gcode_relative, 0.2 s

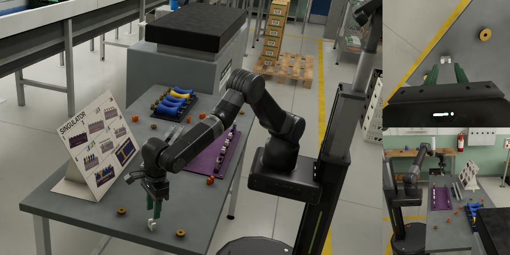R 432 567 73, 0 0 -100, 73 -68 0, 40. Base. Camera 93 1577 916, 21 -87 -44, -96 -27 9

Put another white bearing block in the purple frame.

G91 G1 X0.7 Y1.0 Z-14.0
